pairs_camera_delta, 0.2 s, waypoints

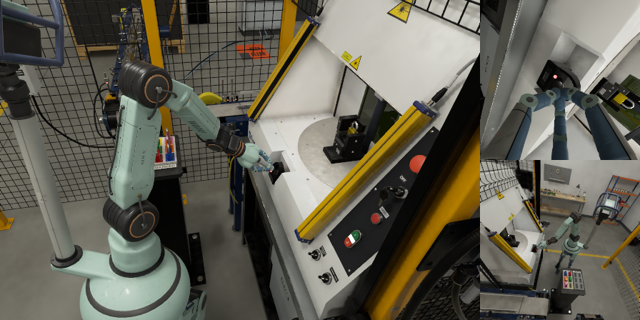R 111 27 1216, 73 41 55, 65 -66 -38, 0, tips 0 -7 147, 6 4 147, -7 4 147. Base. Camera 929, 2 -77 -64

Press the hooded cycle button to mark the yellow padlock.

position x=+14 y=+9 z=+12 rotation rx=+0.2 ry=+0.1 rz=-0.1 thumb thumb_x=+0 thumb_y=+5 thumb_z=-2 index index_x=-6 index_y=-4 index_z=-4 middle middle_x=+5 middle_y=-4 middle_z=-3 | base forward=+0 left=+0 turn_left=+0.0
